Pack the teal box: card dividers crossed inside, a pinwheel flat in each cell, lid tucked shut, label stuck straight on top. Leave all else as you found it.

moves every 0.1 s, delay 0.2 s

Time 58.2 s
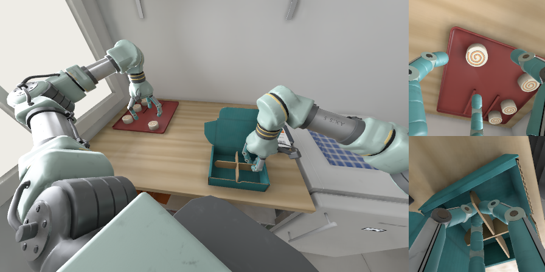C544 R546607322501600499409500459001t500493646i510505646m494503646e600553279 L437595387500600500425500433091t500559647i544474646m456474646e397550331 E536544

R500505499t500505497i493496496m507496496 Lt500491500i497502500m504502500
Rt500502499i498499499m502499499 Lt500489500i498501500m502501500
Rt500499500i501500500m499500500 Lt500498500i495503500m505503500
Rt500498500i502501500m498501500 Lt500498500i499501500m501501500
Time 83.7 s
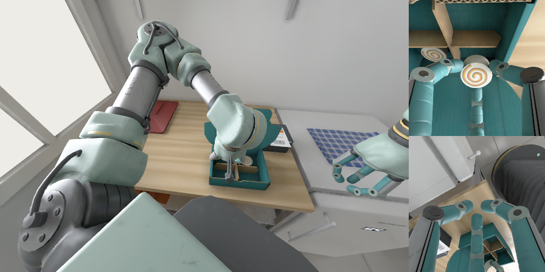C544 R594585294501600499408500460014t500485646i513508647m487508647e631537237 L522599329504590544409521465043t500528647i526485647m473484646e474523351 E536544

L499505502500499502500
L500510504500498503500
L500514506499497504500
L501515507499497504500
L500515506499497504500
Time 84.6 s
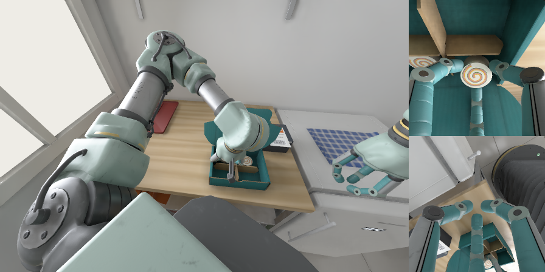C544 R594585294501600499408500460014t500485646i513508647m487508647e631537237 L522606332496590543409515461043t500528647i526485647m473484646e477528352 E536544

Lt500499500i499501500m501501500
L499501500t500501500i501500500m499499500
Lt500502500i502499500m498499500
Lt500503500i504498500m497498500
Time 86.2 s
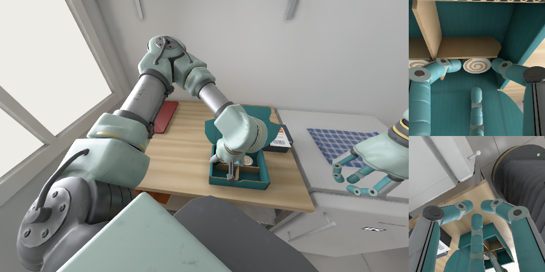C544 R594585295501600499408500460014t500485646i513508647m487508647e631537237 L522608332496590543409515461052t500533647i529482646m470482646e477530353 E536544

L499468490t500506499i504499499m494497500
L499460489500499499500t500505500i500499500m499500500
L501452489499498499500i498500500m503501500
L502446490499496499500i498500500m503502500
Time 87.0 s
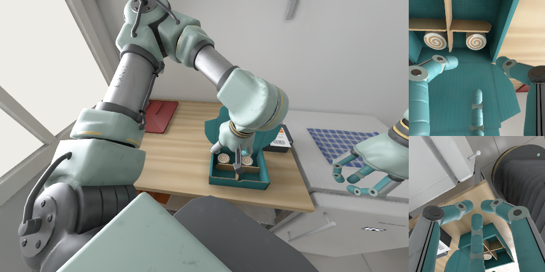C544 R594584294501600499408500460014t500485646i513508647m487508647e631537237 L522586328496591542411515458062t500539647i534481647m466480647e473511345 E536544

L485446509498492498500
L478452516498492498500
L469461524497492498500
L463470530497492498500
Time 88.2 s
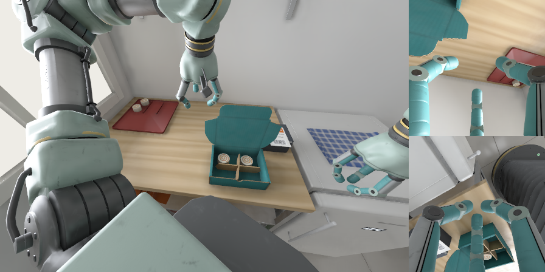C544 R594584295501600499408500460014t500485646i513508647m487508647e631537237 L495556350493594533425517436061t500539647i534481647m466481647e430509338 E536544

L457515537499496500500
L458517536500497500500
L458518536500497500500
L458518536500497500500
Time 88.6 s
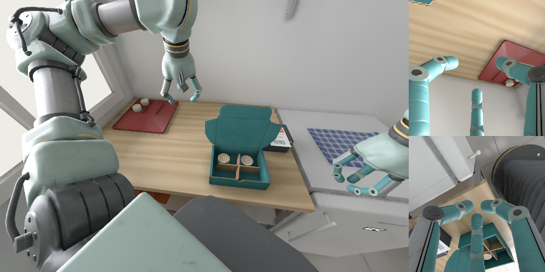C544 R594584295501600499408500460014t500485646i513508647m487508647e632537237 L481560363492595531427516433061t500539647i534481647m466481647e417520338 E536544

L458518536500497500500
L458519535500497500500
L458520534
L458521534500498500500
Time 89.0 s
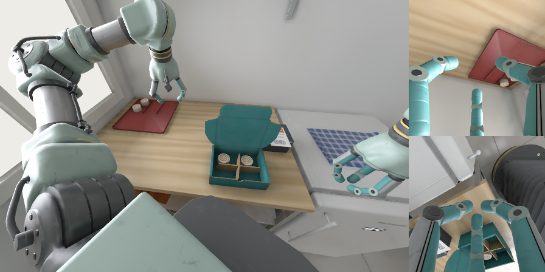C544 R594584295501600499408500460014t500485646i513508647m487508647e632537237 L467567375492595530430516431061t500539647i534481647m466481647e408532337 E536544

L458521534500498500500
L459521534499498500500
L459521534500498500500
L459521534500498500500
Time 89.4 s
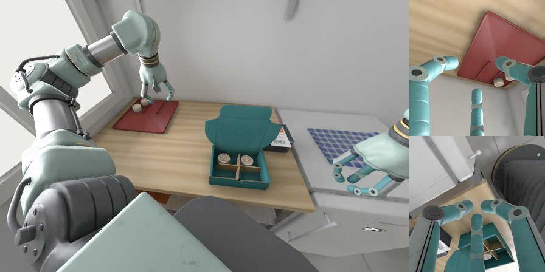C544 R594584295501600499408500460014t500485646i513508647m487508647e632537237 L453574387491595529432515429061t500539647i534481647m466481647e402542335 E536544

L458521534500498500500
L458521534
L458522533500498500500
L458522533
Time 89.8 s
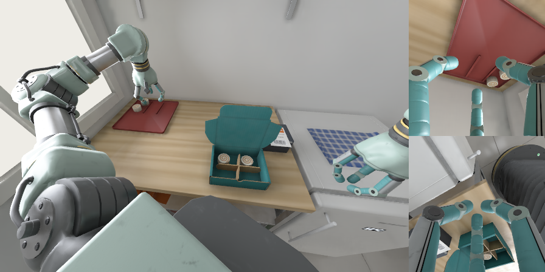C544 R594584294501600499408500460014t500485646i513508647m487508647e632537237 L439582399491596527433515427061t500539647i534481647m466481647e399547333 E536544

L458521533
L458521533500499500500
L458520532
L457520532
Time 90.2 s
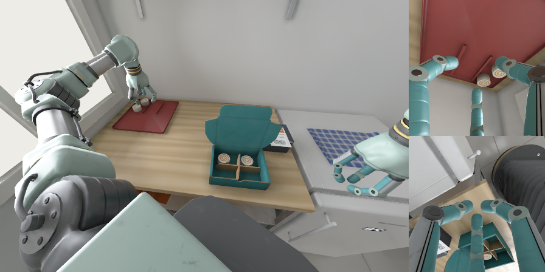C544 R594584294501600499408500460014t500485646i513508647m487508647e632537237 L425590411491596526435514426061t500539647i534481647m466481647e399549333 E536544

L457518531
L459517529501499500500
L466513524
L476509517
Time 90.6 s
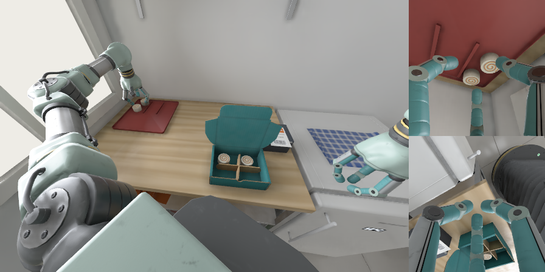C544 R595584294501600499408500460014t500485646i513508647m487508647e632537237 L410598422491596525435514425061t500539647i534481647m466481647e404550337 E536544

L487503509
L495500503
hold
hold
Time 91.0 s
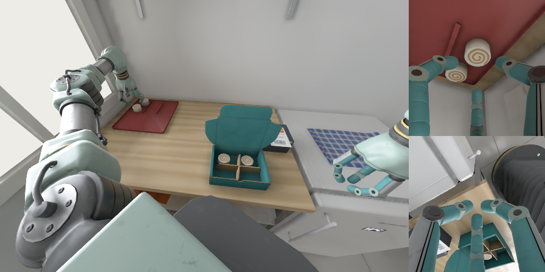C544 R595584294501600499408500460014t500485646i513508647m487508647e632537236 L401602429491596526436514425061t500539647i534481647m466481647e412550343 E536544

hold
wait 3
L502497497
hold
hold
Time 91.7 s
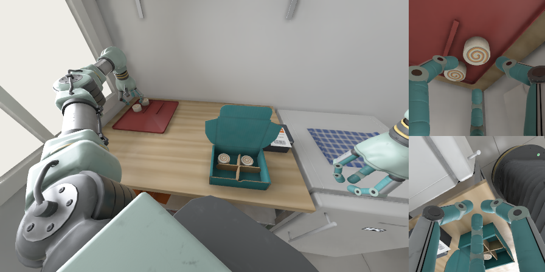C544 R595584294501600499408500460014t500485646i513508647m487508647e632537237 L400602430491596526436514425061t500539647i534481647m466481647e413550344 E536544

hold
L501501497
L501506497
L500513497
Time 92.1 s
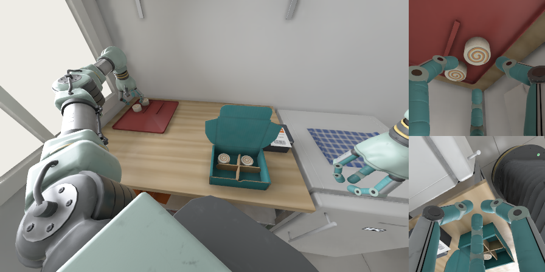C544 R595584294501600499408500460014t500485646i513508647m487508647e632537237 L401602429491596526436514425061t500539647i534481647m466481647e412550343 E536544

L500519497
L500521497e502506503
L501521497
L501517498
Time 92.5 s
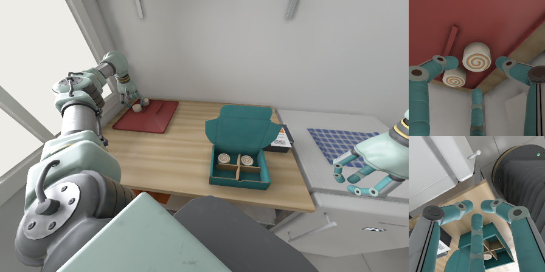C544 R595584294501600499408500460014t500485646i513508647m487508647e632537237 L401607429491596526436514424061t500539647i534481647m466481647e411551343 E536544

L501513498500500500500t500495500i496502500m504502500
L500509498i495503500
L501505498t500494500m504502500
Lt500494500i495503500m504502500
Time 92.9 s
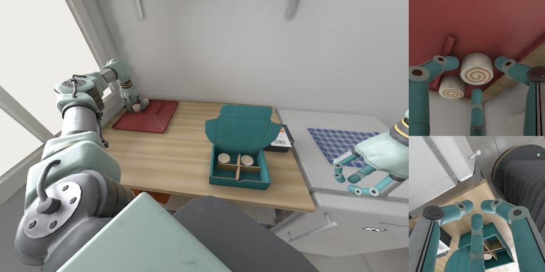C544 R595584294501600499409500460014t500485646i513508647m487508647e632537237 L401613429491596526436514424057t500536647i532482647m468482647e411553343 E536544

Lt500494500i495503500m504502500
Lt500494500i495503500m504502500
Lt500500499i499500500m504503500
L500498498t500496499i495503498m504502499
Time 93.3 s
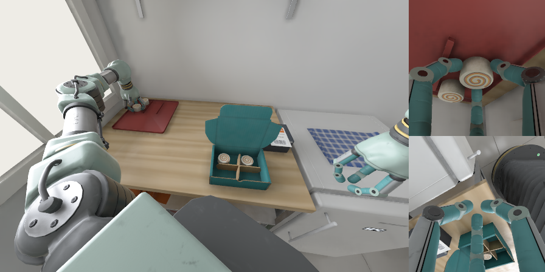C544 R595584294501600499408500460014t500485646i513508647m487508647e632537237 L401614429491596526436514424046t500530647i527484647m472484647e411554343 E536544

Lt500496498m504503498
L500496498
L501494498m504502499
L501489498
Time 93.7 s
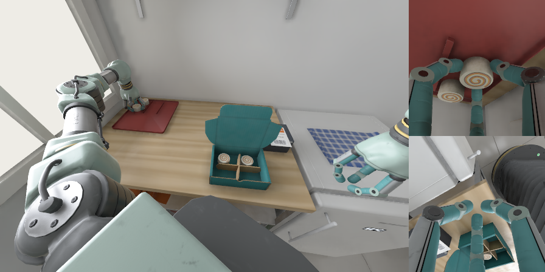C544 R595584294501600499408500460014t500485646i513508646m487508647e632537237 L401614429491596526436514424045t500530647i526484647m473484647e411554343 E536544

L500486497
L500481497
L500477498
L501476498
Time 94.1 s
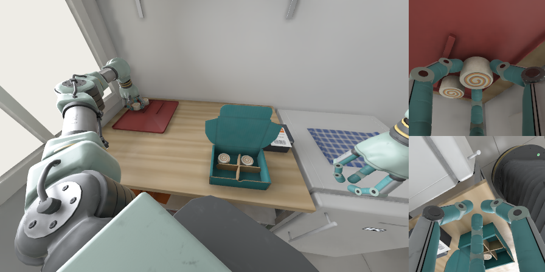C544 R595584294501600499409500460014t500485646i513508647m487508647e632537237 L401612429491596526436514424044t500529646i526485647m473484647e411553343 E536544

L501478498
hold
L500492498
L500496498
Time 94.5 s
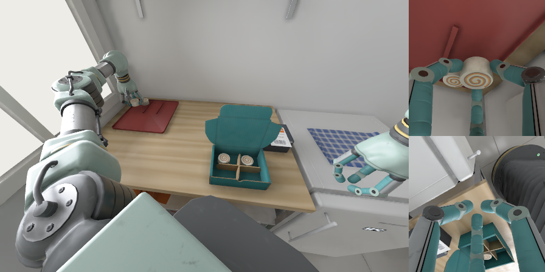C544 R595584294501600499408500460014t500485646i513508647m487508647e632537237 L401605429491596526436514424044t500529646i526485647m473484647e412550343 E536544

hold
hold
L507496491500501500500
L515494483
L526490471500502499500
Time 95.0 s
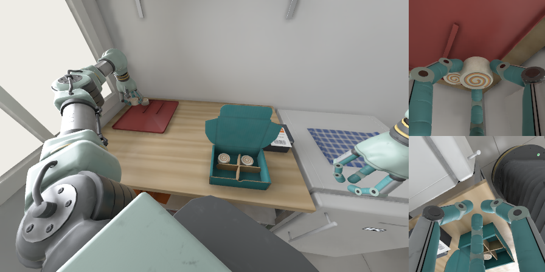C544 R595584294501600499408500460014t500485646i513508647m487508647e632537237 L401604429491596526436514424044t500529646i526485647m473484647e412550343 E536544

L535486462500503498500
L543482454500504498500
L547480449499504498500i496504498
L550478446499505498500
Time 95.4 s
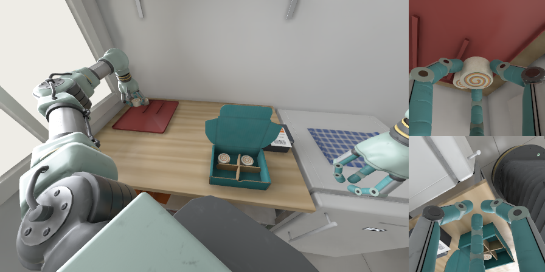C544 R595584294501600499409500460014t500485646i513508647m487508647e632537236 L408602422492596526435514426044t500529646i526485647m473484647e403551336 E536544

L550477445499505498500
L549476445499505498500
L548475445499504498500
L548474446499505498500
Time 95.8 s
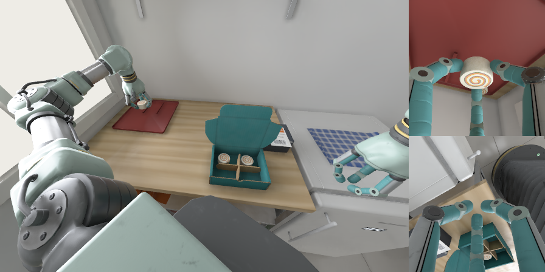C544 R595584294501600499408500460014t500485646i513508647m487508647e632537237 L424595405495596526431516429044t500530646i527485646m473484647e394553329 E536544

L548474446499505498500
L549475446499505498500
L550475446499505498500
L551476446498505499500e514483513
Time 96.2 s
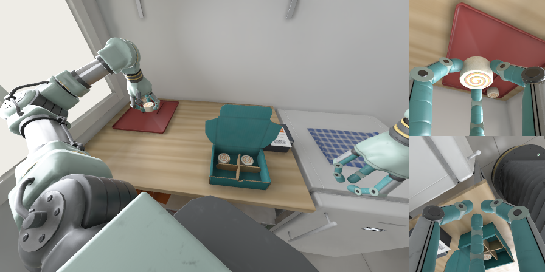C544 R595584295501600499408500460014t500485646i513508647m487508647e632537237 L439588388498596526428517433044t500530646i527485646m473484647e392554326 E536544

L551477446498505499500e518476516
L552478446499506499500
L553480446499506499500
L554483446499506499500
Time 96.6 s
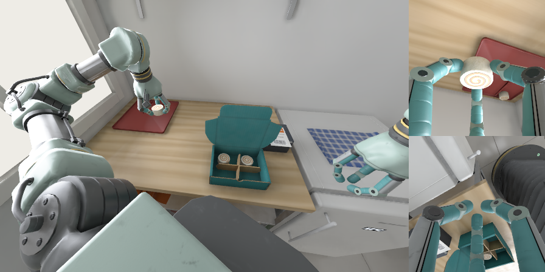C544 R594584295501600499408500460014t500485646i513508647m487508647e632537237 L456581371501597526424518437044t500530646i527485646m473484647e396550330 E536544

L555486447499506499500
L556489449499506499500
L558493450499506499500
L559497452499506500500
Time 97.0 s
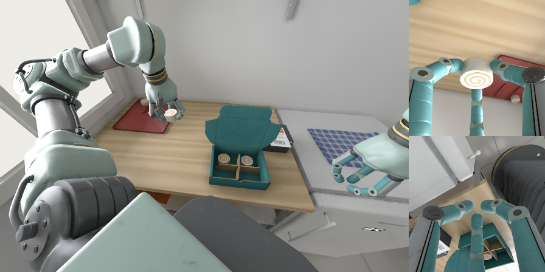C544 R594585295501600499408500460014t500485646i513508647m487508647e632537237 L474575354504597526421518442044t500530646i527485646m473484647e405539336 E536544

L561502453499506500500
L562507456500506500500
L563512458500507499500
L563518461500507499500
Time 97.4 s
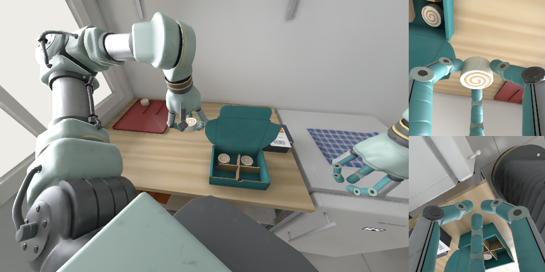C544 R594585295501600499408500460014t500485646i513508647m487508647e632537237 L493574338505597525417518447044t500530646i527485646m473484647e424525344 E536544

L563523464499507499500e589497512
L563529467499506500500
L562534471499506500500i495502499m503503498
L560537474500506500500
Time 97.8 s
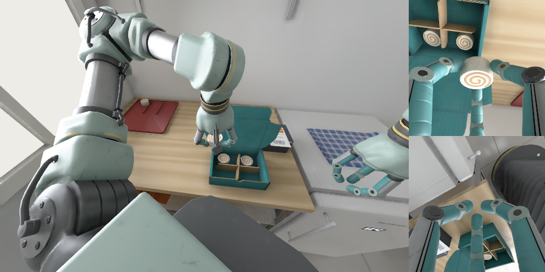C544 R594585295501600499408500460014t500485646i513508647m487508647e631537237 L513580325507596526413518454044t500530646i527485646m473484647e451517349 E536544

L557539478500506499500e574530499
L548534482500505499500e559531499
L536527487e543529499
L521516492500502499500
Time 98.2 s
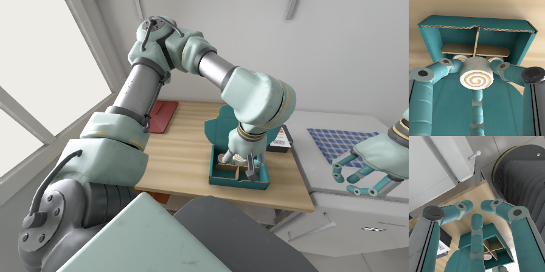C544 R594585294501600499408500460014t500485646i513508647m487508647e631537237 L533591317507597525410517459044t500530646i526485647m473485646e479522349 E536544

hold
hold
L500499500
hold
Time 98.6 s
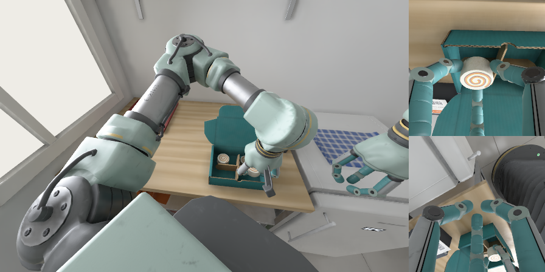C544 R594585294501600499408500460014t500485646i513508646m487508647e631537237 L542599313509597525409518462044t500530646i526484647m473485646e490529349 E536544

hold
L499502500500500501500i496504498m504501499
L499506501499500503500
L499512503499500505500
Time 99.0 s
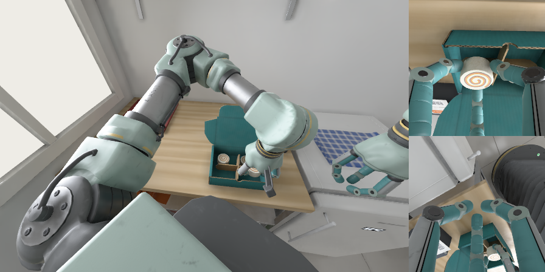C544 R594585294501600499408500460014t500485646i513508646m487508647e631537237 L543599314509597525409518462044t500530646i526484647m473485646e490529349 E536544

L499517505498499506500
L499519506498499506500
L498518505499499505500
L498515504
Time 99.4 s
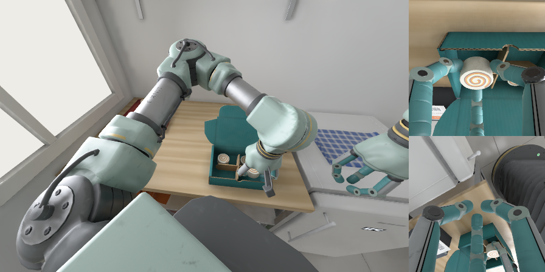C544 R594585294501600499408500460014t500485646i513508647m487508647e631537237 L543603315505597523409513462044t500530646i527485646m473484646e492531349 E536544

L498511502
L498507501
L498505501t500497500i497502500m502502500
L499502500500500500500t500499500i499501500m501501500
